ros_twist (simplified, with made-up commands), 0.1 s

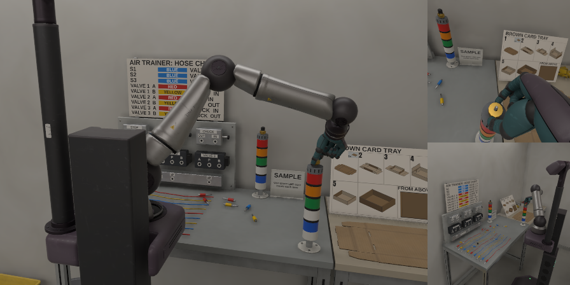R 371 -474 313, 17 39 -90, 91 -41 0, 15, tips 15 25 124, 15 66 125, 7 44 66, -10 42 59, -22 41 53. Base. Camera -801 -381 641, 95 20 -24, 21 -98 1

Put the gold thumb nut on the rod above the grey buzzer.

twist: {linear: {x: -0.011, y: -0.002, z: -0.003}, angular: {x: -0.16, y: 0.08, z: 0.05}}
gripper: {position: 0.032}
thumb: {thumb_x: -0.001, thumb_y: -0.118, thumb_z: -0.001}
index: {index_x: 0.001, index_y: 0.149, index_z: -0.001}
middle: {middle_x: 0.000, middle_y: 0.000, middle_z: 0.019}
ring: {ring_x: 0.001, ring_y: -0.011, ring_z: 0.035}
little: {little_x: -0.004, little_y: -0.010, little_z: 0.020}
cmd_vel: {linear: {x: 0.000, y: 0.000}, angular: {z: 0.00}}
